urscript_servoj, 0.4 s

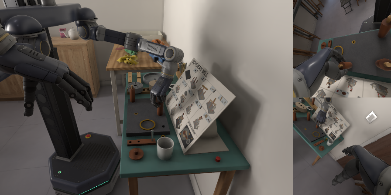R joints 75 90 -42 61 94 -107 -44, 440 -510 1094, 0 0 -100, 82 57 0, 96, tips 15 -12 123, 21 106 124, 4 106 125, -13 107 122, -28 104 102. L joints -12 83 -75 19 96 -90 -96, 581 -43 842, 16 21 -96, 58 77 26, 23, tips 16 -29 124, 24 -66 125, 6 -67 125, -10 -43 56, -22 -42 51. Torso joints 499. Base. Camera 707 -766 1301, -23 83 -51, 97 26 -1
servoj([1.3147, 1.5659, -0.7353, 1.0560, 1.6447, -1.8610, -0.7752]) # right
rq_move(0) # right
set_thumb([0.015, -0.012, 0.123]) # right
set_index([0.021, 0.106, 0.124]) # right
set_middle([0.004, 0.106, 0.125]) # right
set_ring([-0.013, 0.107, 0.122]) # right
set_little([-0.028, 0.104, 0.102]) # right
servoj([-0.2151, 1.4494, -1.3148, 0.3356, 1.6673, -1.5733, -1.6811]) # left
rq_move(193) # left
set_thumb([0.016, -0.029, 0.124]) # left
set_index([0.024, -0.066, 0.125]) # left
set_middle([0.006, -0.067, 0.125]) # left
set_ring([-0.010, -0.043, 0.056]) # left
set_little([-0.022, -0.042, 0.051]) # left
set_torso([0.499])
set_base([0.000, 0.000, 0.0000])

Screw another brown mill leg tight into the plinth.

servoj([1.3139, 1.5664, -0.7354, 1.0546, 1.6448, -1.8610, -0.7755]) # right
servoj([-0.2440, 1.4564, -1.3206, 0.2936, 1.6583, -1.5879, -1.7237]) # left
rq_move(233) # left
set_thumb([0.017, -0.060, 0.111]) # left
set_index([0.021, -0.050, 0.120]) # left
set_middle([0.005, -0.050, 0.118]) # left
set_ring([-0.010, -0.044, 0.055]) # left
set_little([-0.022, -0.042, 0.050]) # left
set_base([0.000, 0.000, -0.0001])
